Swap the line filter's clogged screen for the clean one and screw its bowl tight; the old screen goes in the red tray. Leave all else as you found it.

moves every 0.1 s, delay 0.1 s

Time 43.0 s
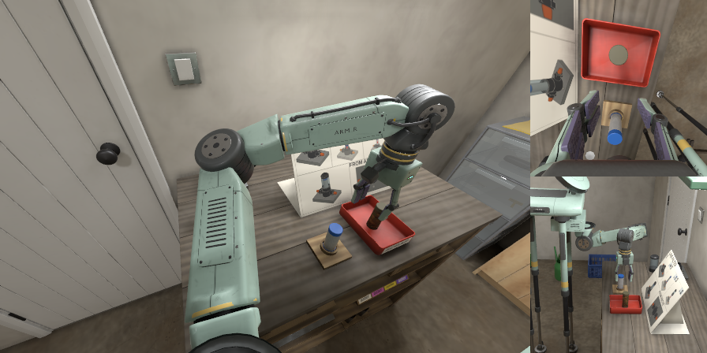C540 R565594330501600500550499413062e477557327 E479539

R455501473e453487482
R463505477e462496485
R476511486
R488515494
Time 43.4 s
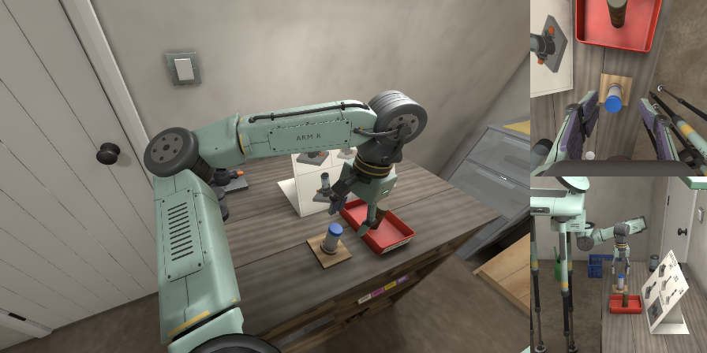C540 R550596321501600500550500413065e461555321 E479539

R497511498
R500505499
hold
hold
hold
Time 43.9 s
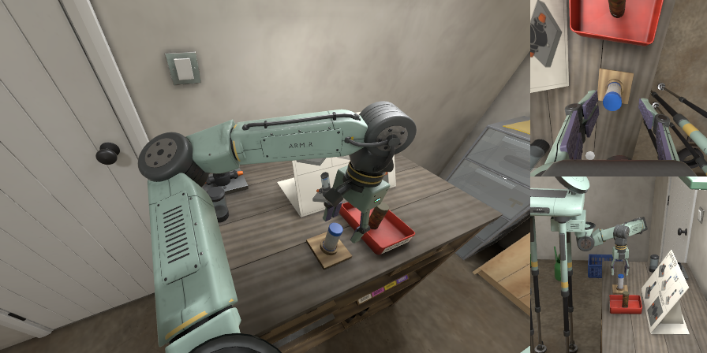C540 R549599320500600499550499413065e461556321 E479539

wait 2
R495503503
R492508506500500500490
R493517506
R497523503500500500484
R499526500
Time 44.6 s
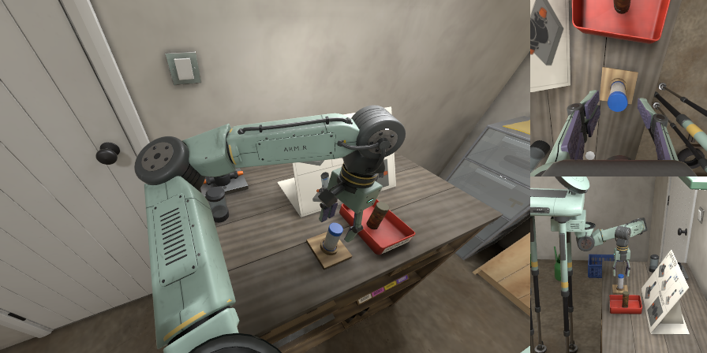C540 R547603322500600499550499413054e458560321 E479539

R500524500
R500515500
hold
hold
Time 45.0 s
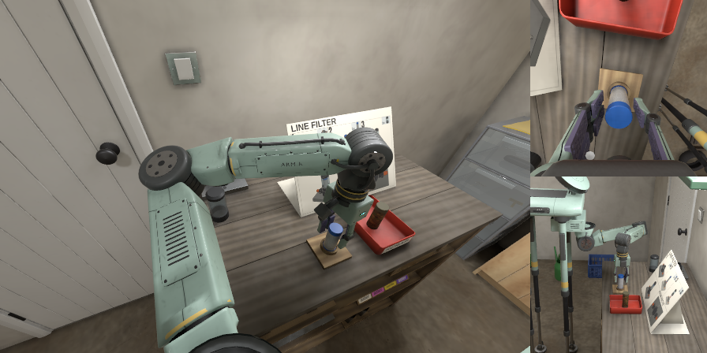C541 R547611322500600499550499413048e457564321 E479539

R500500499500500500460
R500500500500500500460e499497499
R500500500500500500460e499497499
R500500500500500500460e498497499
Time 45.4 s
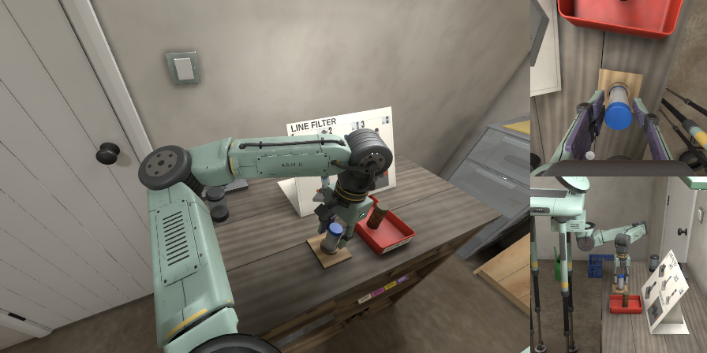C540 R547611322500600499550499413038e457563321 E479539

R500500500500500500462e499500500
hold
hold
hold
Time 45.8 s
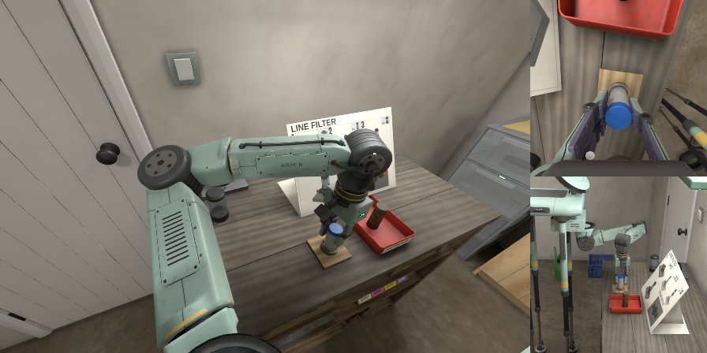C540 R547611322500600499550499413032e457563321 E479539

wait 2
R500490500
R499479501
R494473505
R487475510
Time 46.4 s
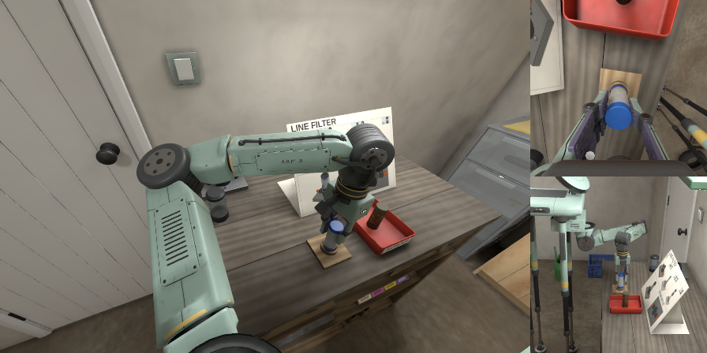C540 R546606322500600499550499413032e457561320 E479539

R475479520e480493487
R465483528e472486479
R458486533e469488476
R457490534e472497480
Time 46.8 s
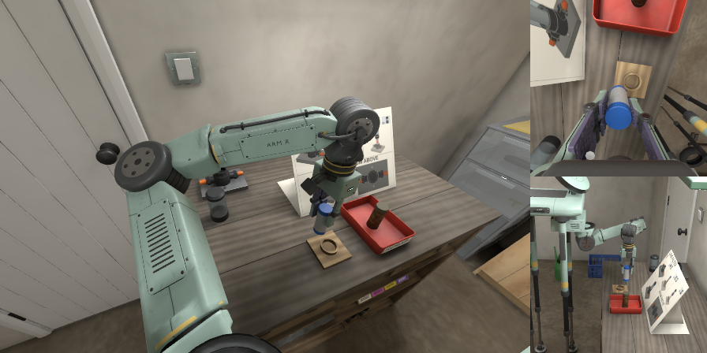C540 R535597331501600499550499413032e447557313 E479539

R456492536e475495479
R456493535e480490479
R455492535e482493481
R455492535e486500487
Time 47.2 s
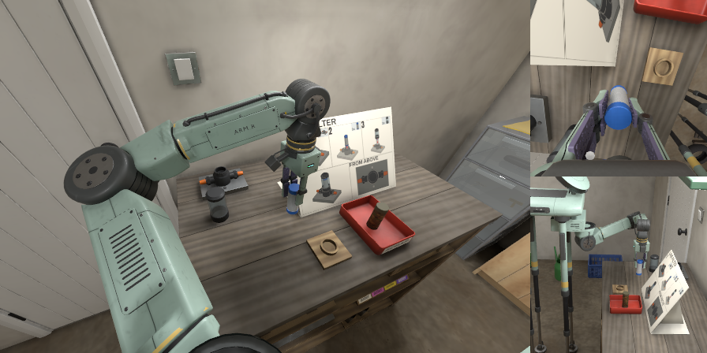C540 R517594345501600499550499413032e438555305 E479539

R456492536e489505492
R456493536e492504494
R456493536e495494492
R456493536e498487491
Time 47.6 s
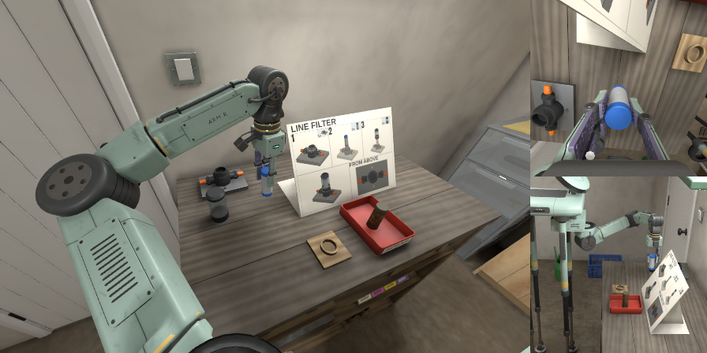C540 R498591360501600499550498413032e434556301 E479539

R455492536e501490496
R457492535e503497502
R457493535e506499507
R458494535e508501509
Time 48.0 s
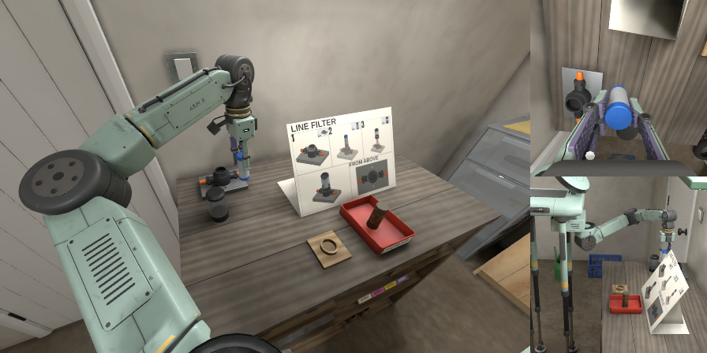C540 R480588374501600499550498413032e435553301 E479539

R458497535e511500512
R461501532
R472506523
R483510515
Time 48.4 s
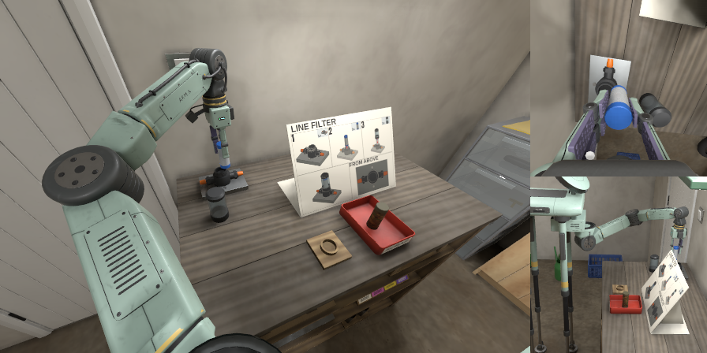C540 R463587387501600499550498413032e439554306 E479539

R494508507
R498504503500500501500
hold
hold
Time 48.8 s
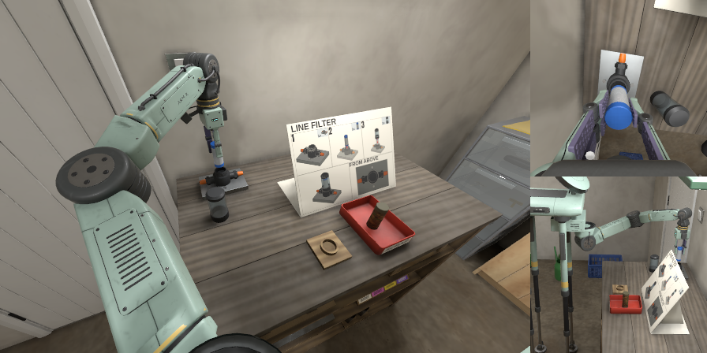C540 R460589390500600499550499413032e439555306 E479539

R501500500
hold
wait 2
R501506500
R501512500
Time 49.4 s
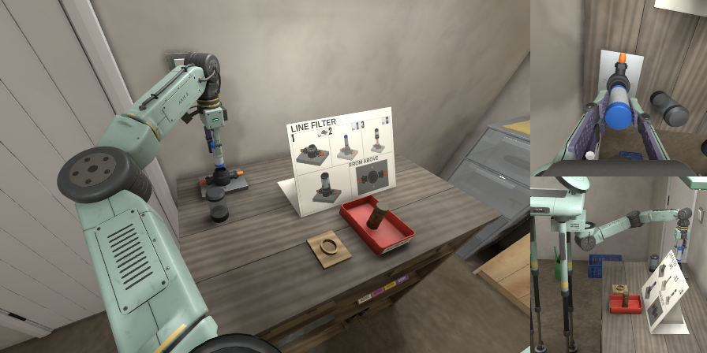C540 R460590390500600499550499413032e439556307 E479539

R500515500
R500513500
R499512500
R500511499
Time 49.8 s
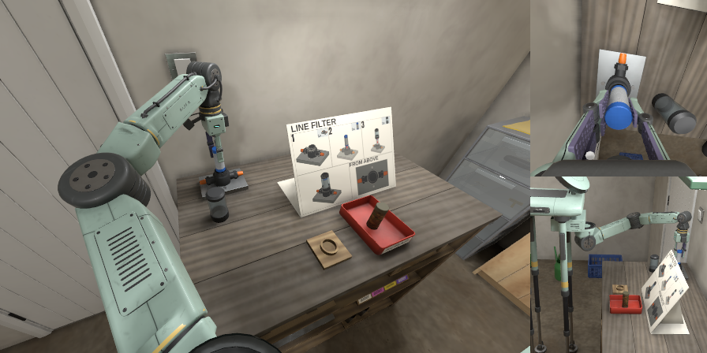C540 R460596390500600499550499413032e437559306 E479539

R500510499e497502498
R500509500
R500506500
hold
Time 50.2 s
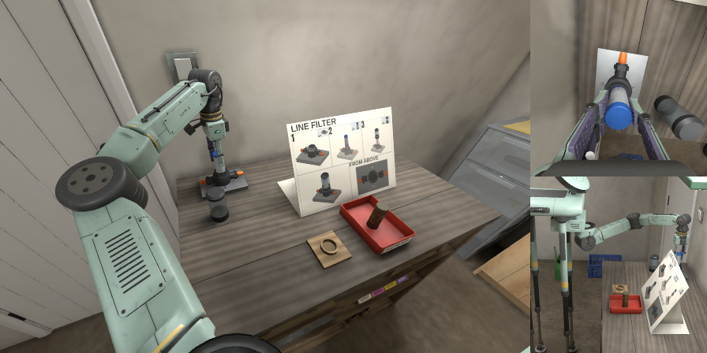C540 R460599389500600499550500413032e436560306 E479539

hold
R500501500500500500518
hold
hold
hold
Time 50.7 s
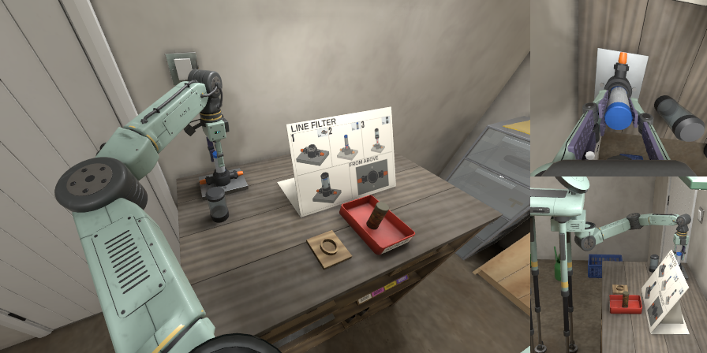C540 R460599389500600500550500413039e436560305 E479539

R500499500
hold
hold
hold
R500491500500490500500
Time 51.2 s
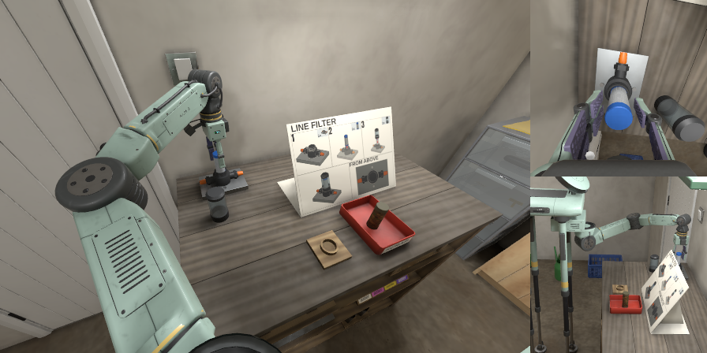C540 R460599389500600500550500413050e436560306 E479539

R500482500500478500500
R501474500500469500500e508484501
R501473499500464500504e508482500
R501478492500458500500e501484493
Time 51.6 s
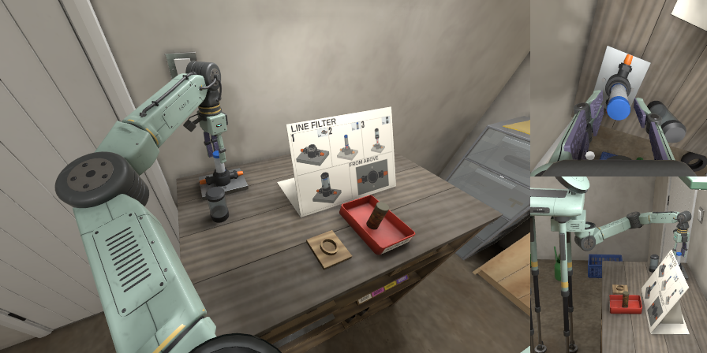C540 R460591389500600499575499434050e439555306 E479539

R500485485500453500509e494487488
R501493480500450500500e489489483
R502497477500448500506e486490480
R502500474500448500500e485490478
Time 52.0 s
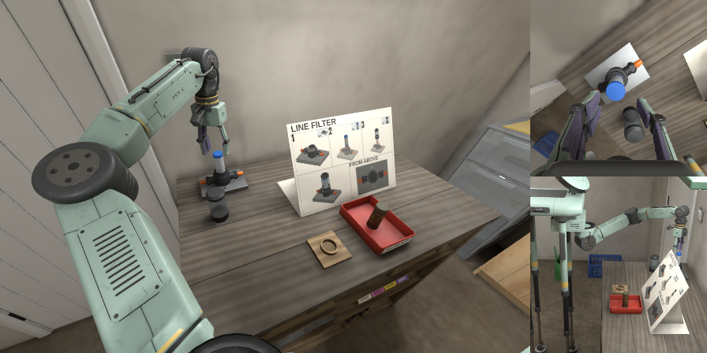C540 R461586383500600500600500495060e435550299 E479539

R502501472500446500508e485489476
R503503472500446500500e487488475
R503504472500446500509
R502506471499446499500e485498478
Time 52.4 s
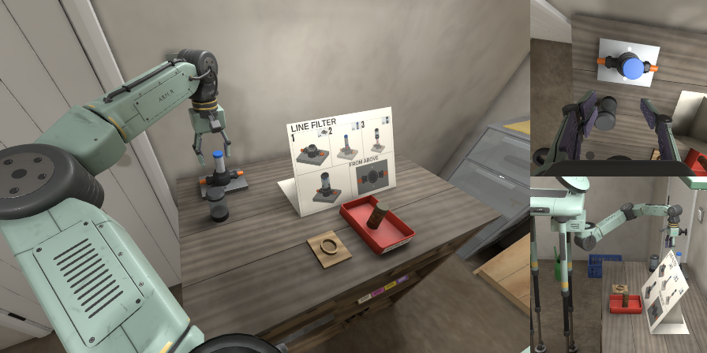C540 R462586372499600500577500564071e430545289 E479539

R502506471500446499509
R502507472500447499500e485504480
R503507473500447500507e488501479
R502510474499448500500e487508483
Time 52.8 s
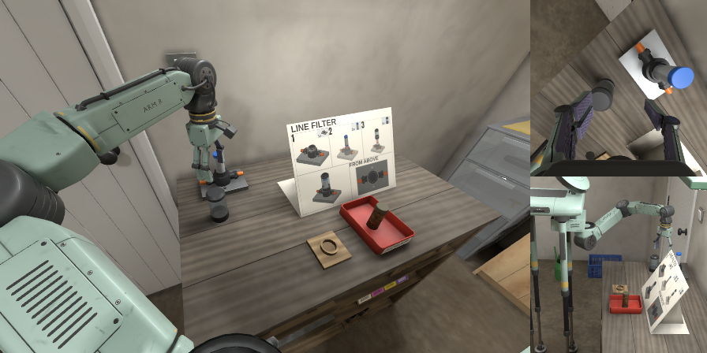C540 R463589360500600500511500599083e424545280 E479539

R502513477499450500500e490504483
R501516485500461499500
R500516492500472500500
R500511497499486500500
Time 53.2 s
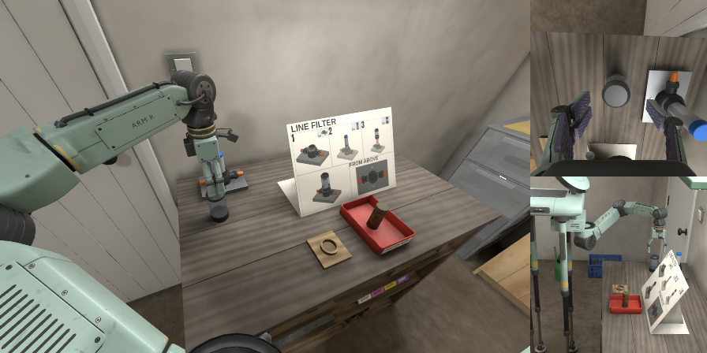C540 R464595352500600500451500587087e421546274 E479539

hold
hold
R500500500500500500500
hold
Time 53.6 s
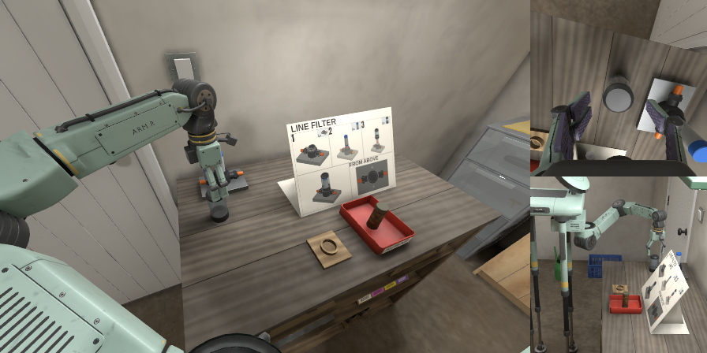C540 R464597352500600499444501583087e421546274 E479539

R500500500
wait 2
R500508500
R500517499500500500492
R500523499
R500524500501500500484
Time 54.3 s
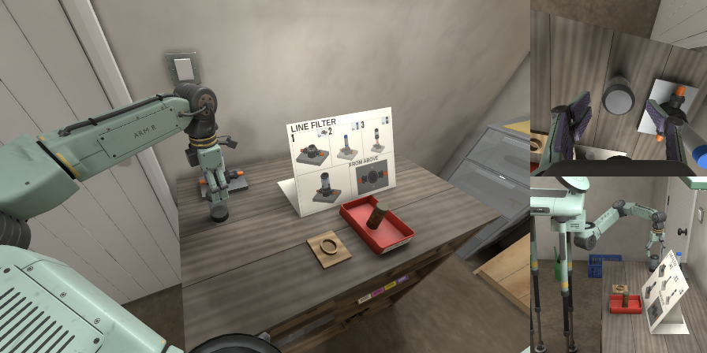C540 R464601352500600499444501583085e419549274 E479539

R501523500
R500521500
R500512500
hold
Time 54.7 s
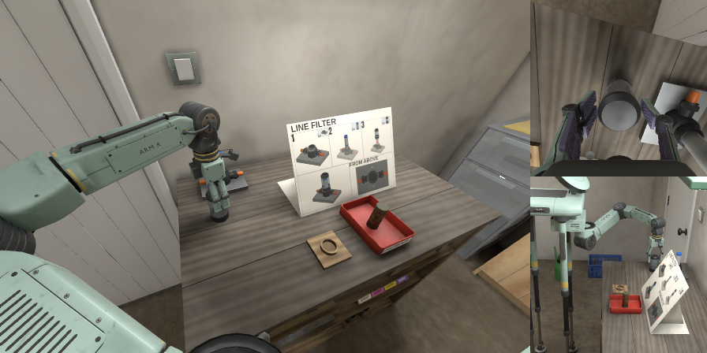C540 R464610352500600500444500583071e418553275 E479539

hold
R500500500500500499460
R500501500500500499460
R500501500500500500460
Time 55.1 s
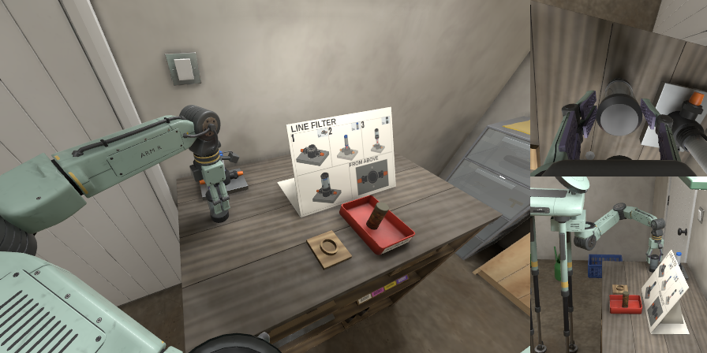C540 R464610352501600500444501583066e418553274 E479539

R500500500500500500460
R500500500499500500460e502496501
R500500500500500500490
R500500500500500500490
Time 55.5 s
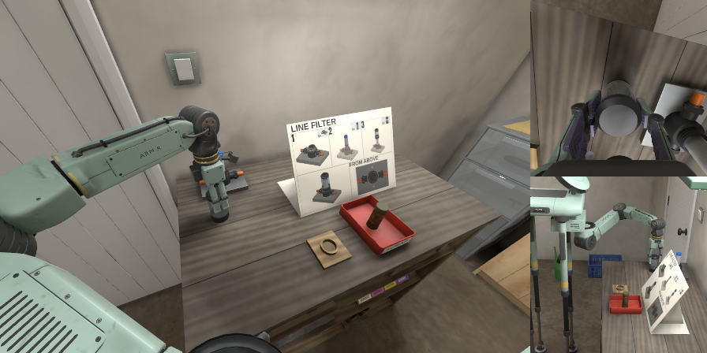C540 R464611352501600499444501583054e418552274 E479539

R500500500500500500490
hold
hold
hold
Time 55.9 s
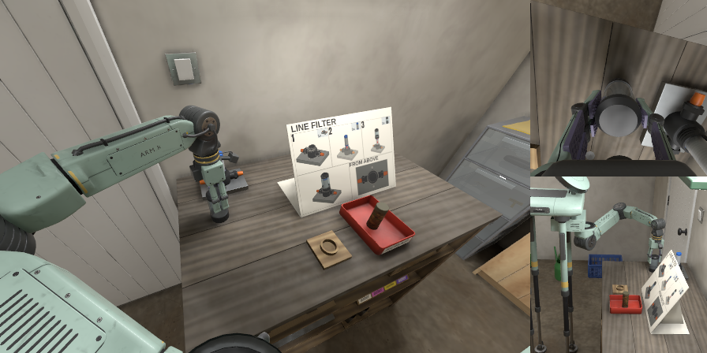C540 R464611352500600499444501583054e418552275 E479539

hold
R500488500500499500500
R500475501500498500500
R499461505500497500500
R499454510500496500500
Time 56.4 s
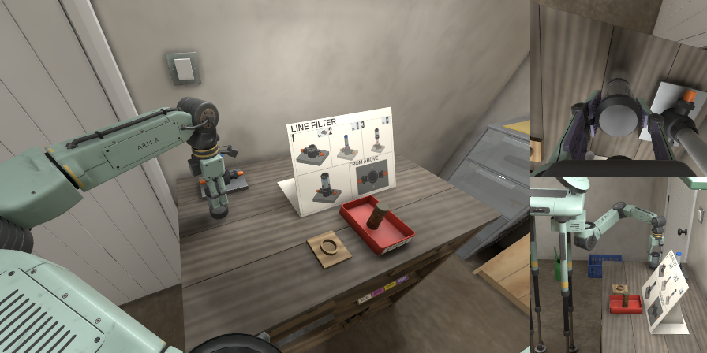C540 R464602353501600499442501581054e419549275 E479539

R499451519500495500500e518477513
R498453526500494501500
R497453530500493501500
R497454531500493500500
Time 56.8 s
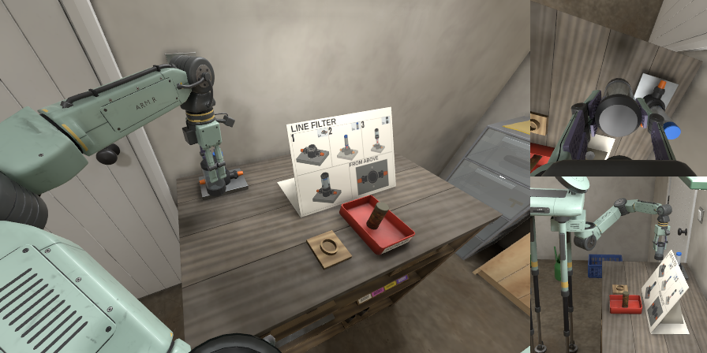C540 R463582362501600499435501576054e428540282 E479539

R498463525500495500500
R499472519501496501500
R499486510
hold
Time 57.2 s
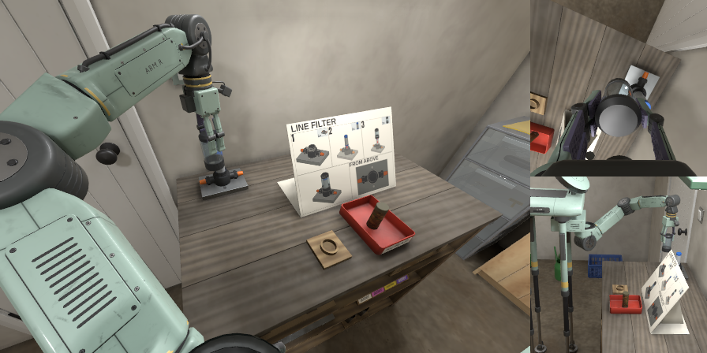C540 R462570370500600499431501572054e435537289 E479539

R499500500500500500500
hold
hold
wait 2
R499500513500497500500e508498509
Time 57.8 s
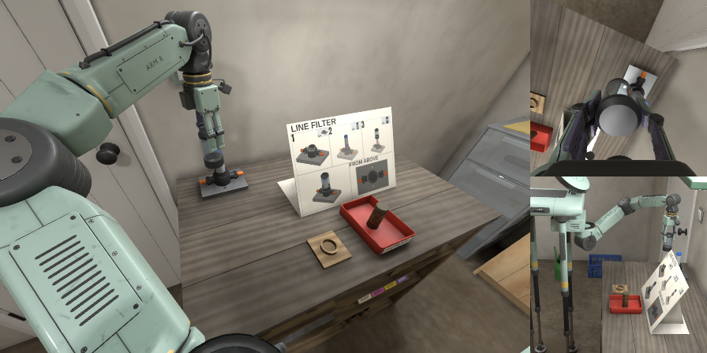C540 R462570370500600499431501572054e435537289 E479539

R498500526500493500500
R497501538500490500500
R497502541500489501500
R497504534501490501500
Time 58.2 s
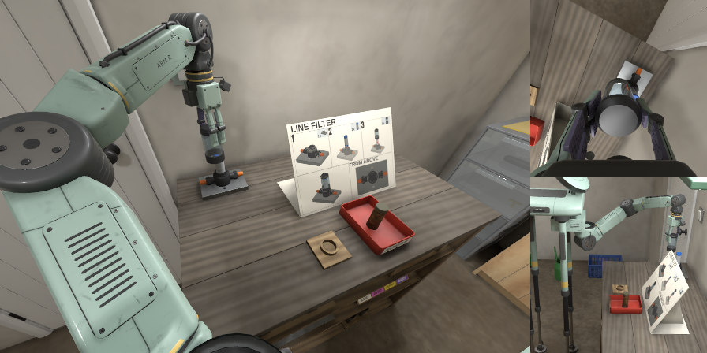C541 R461570381501600499424502565054e444539300 E479539

R499509524501493501500
R499521512
R499531504e489511497
R499537500e484511494
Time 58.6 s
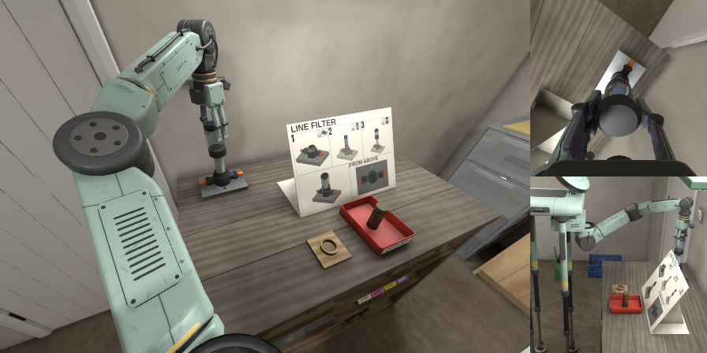C540 R460576390500600499419501558054e445543305 E479539

R500536499e485512495
R501528500e489511497
R501519500e493508498
R500513500e496505499
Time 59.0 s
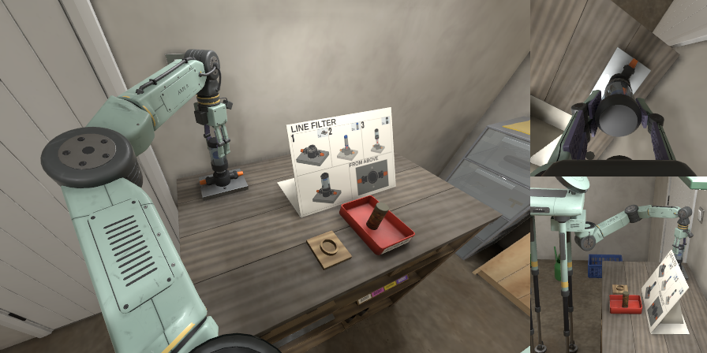C541 R460589389500600499419501558054e441547304 E479539

R499511500
R500507500
R502504499500500500500
hold
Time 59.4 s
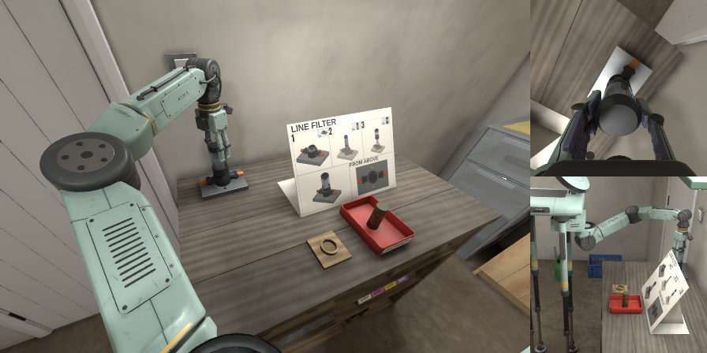C540 R460592390500600499419500558054e440548304 E479539

hold
R501504499500523500500
R501504499500546500500e496508501
R502504499500558500500e496508501
R502504499499559499500e497509501
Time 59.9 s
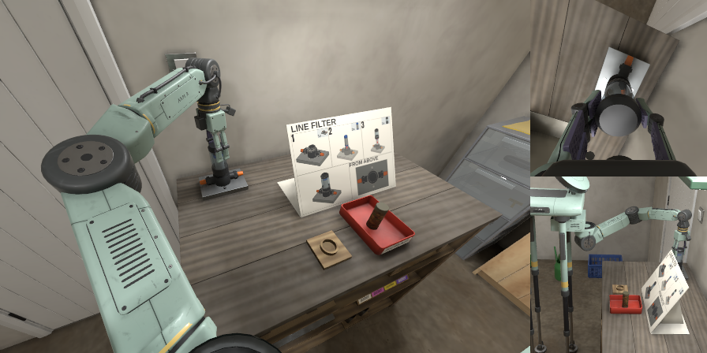C540 R460592390500600500448500585054e440550304 E479539

R502504499499559499500e497509502
R502504499499560499500e497509501
R502504499499559500500e498509502
R501504499499559500500e498509502
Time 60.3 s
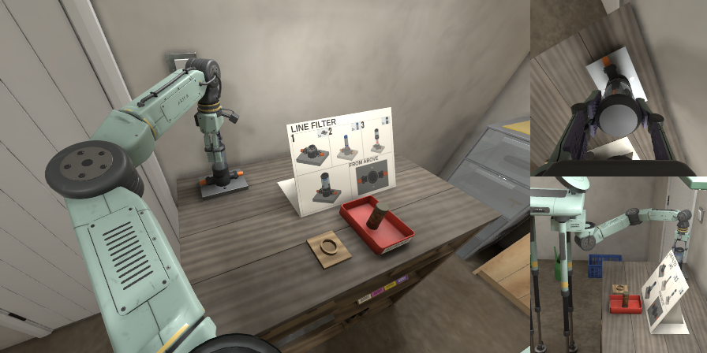C540 R460592390500600500527500596054e439553305 E479539

R501504499499559500500e498508502
R501504499499559500500e498507502
R501504499499558500500e499507503
R501504499499560500500e499507503
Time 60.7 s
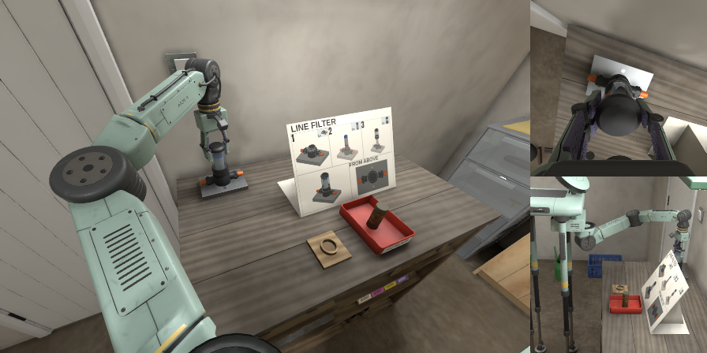C540 R460592390500600500589500546054e438555305 E479539

R501504499499560500500e500507504
R501504499499560500500e500507504
R501504499499560501500e500506502
R501504499499558501500e500506503
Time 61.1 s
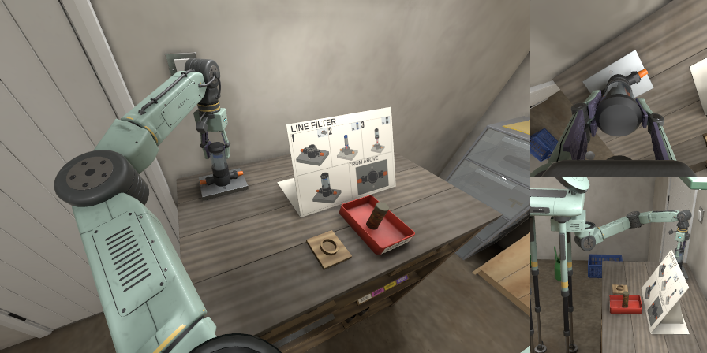C540 R460592390501600500594499465054e438557306 E479539

R501504499499558501500e500506503
R501504499499559501500e500504502
R500504499499559501500e500504501
R501504499499559500500e500497498
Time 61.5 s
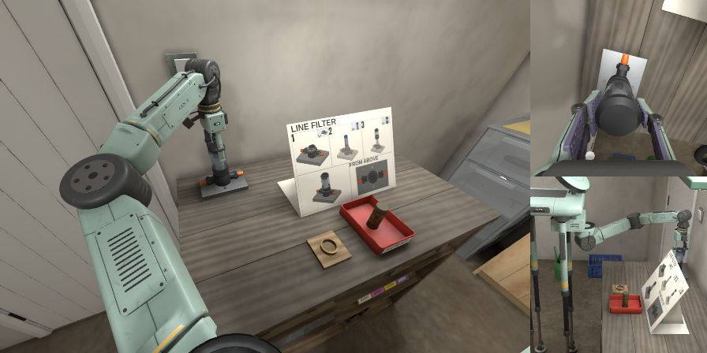C540 R460593390501600500538500408054e438559307 E479539

R501504499499559500500e500495498
R501504499499559500500e499499498
R501504499499559500500e499505501
R501504499499558500500e499507502
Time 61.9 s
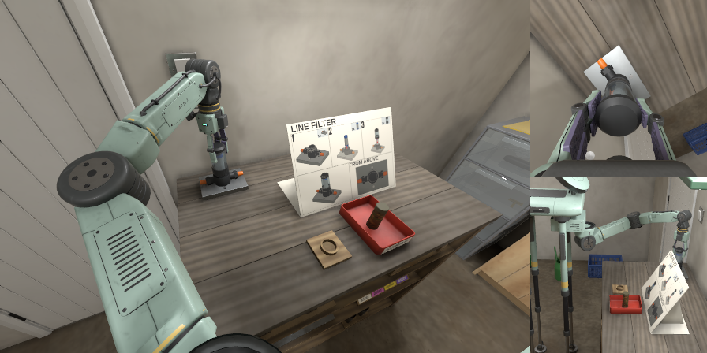C540 R460593390500600500458500409054e438558306 E479539

R501504500499559500500e500507502
R501504500499559500500e500505501
R501504500499559500500e500505501
R501504500499556500500e500504501
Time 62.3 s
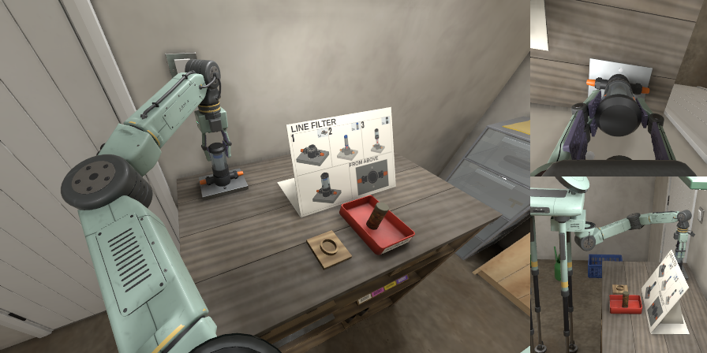C540 R460593390500600500405500468054e438560307 E479539

R501504500499538500500
hold
hold
hold
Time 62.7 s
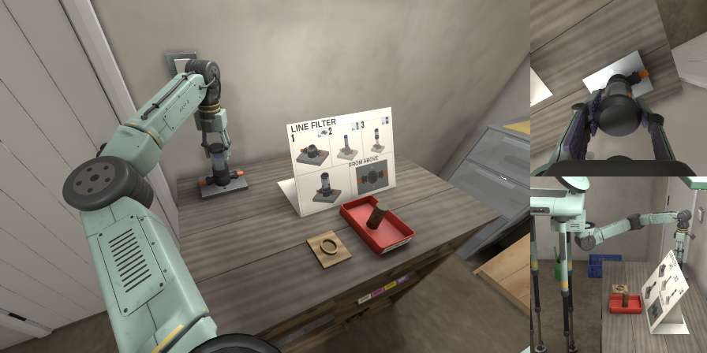C540 R460593390500600500400500510054e438560307 E479539

R501504499499500500513
R501504499499496500500
R501503500500477500500
R500500500500456501500e501497500
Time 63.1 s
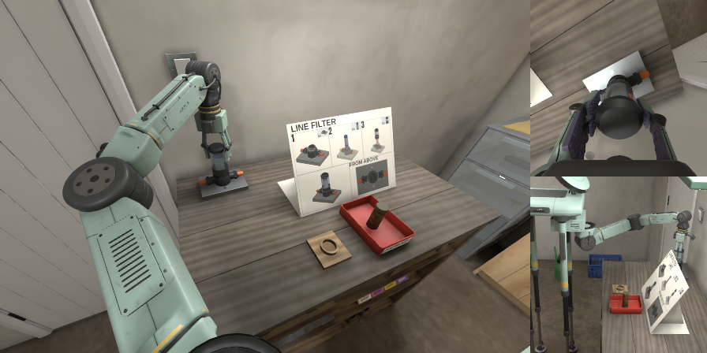C541 R460594389501600499400501505065e437561307 E479539

R500499500500444501500
R500499500500442500500e501495500
R500500500500442500500
R500500500500441500500e500494497
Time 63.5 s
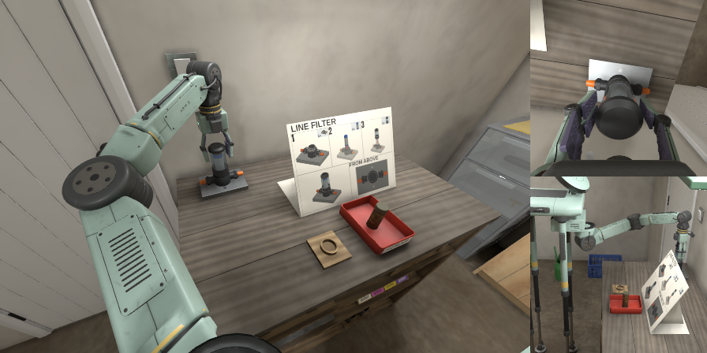C540 R460594389500600499425500434067e438559307 E479539

R500500500500441500500
R500499500500441500500
R500499500500441500500e500495498
R500500500500441501500
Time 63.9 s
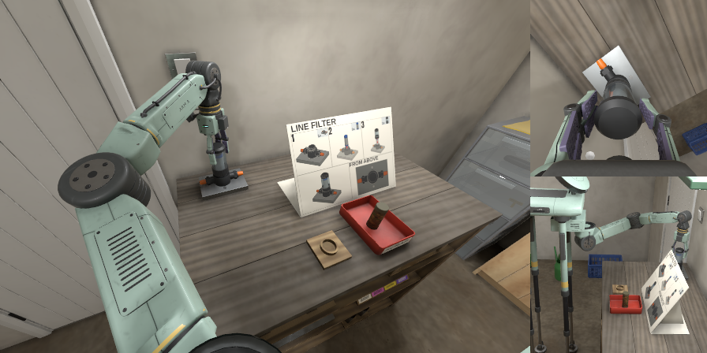C540 R460594389501600499499499400067e438558306 E479539

R500499500500440501500e501493497
R500500500500442500500
R500499500500441500500e501493497
R500500500500440500500
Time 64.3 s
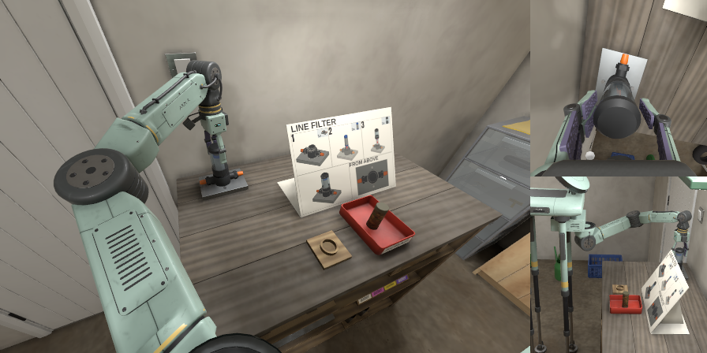C540 R460594389500600499573499432067e438555305 E479539

R500499500500440501500e502492497
R500500500500441501500
R500499500501442500500e501492498
R500500500501441500500
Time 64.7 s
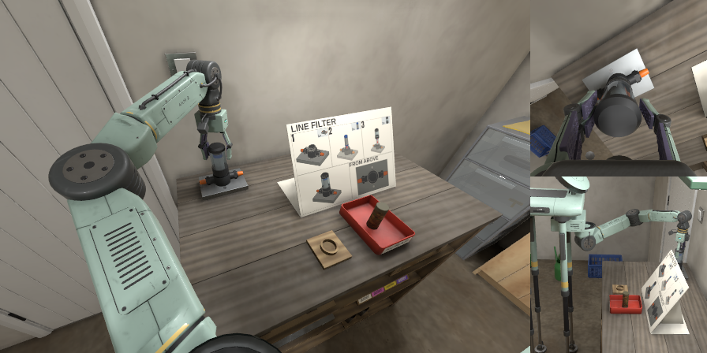C540 R460593389500600499600500509067e439552305 E479539

R500500500500441500500e501493496
R500500500500442500500
R500500500500442500500e503491498
R500500500500446500460
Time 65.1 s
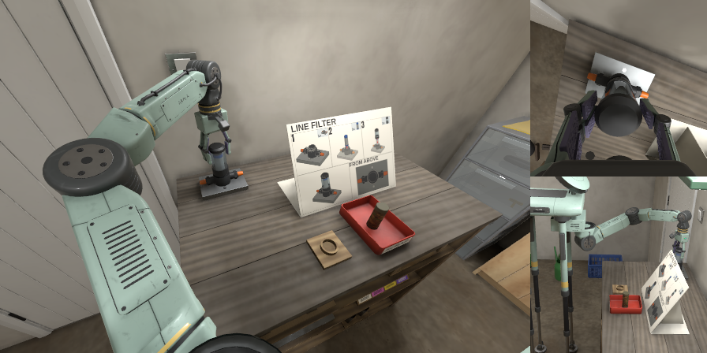C540 R460593389500600499561500579067e439550304 E479539

R500499500500464500460
R500500500500490500460
R500500500500521500460e499501500
R500501499500545500490
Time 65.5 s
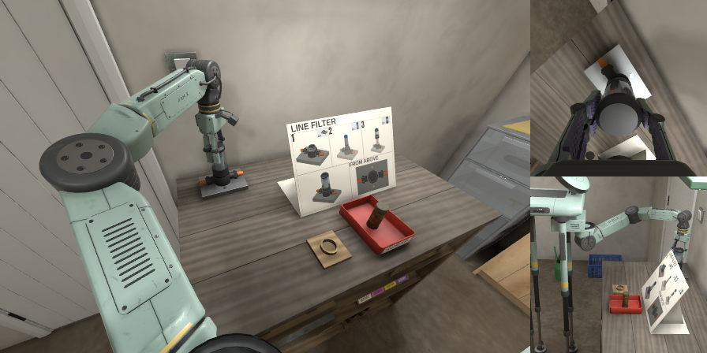C541 R460593390501600499528500596055e440548303 E479539

R500501499500556500490e498506503
R500501500500560500490
R500501500500559500500e498507502
R500501500500560500500
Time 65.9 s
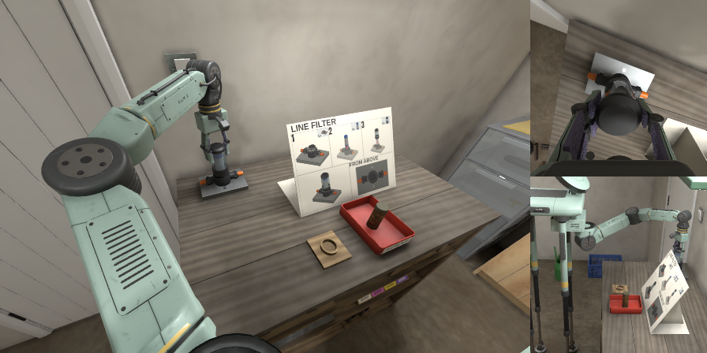C540 R460593389500600500587500549054e439552304 E479539

R500501500500560500500e498507502
R500501500499559500500
R501501501499558500500e500507502
R501501501499558500500
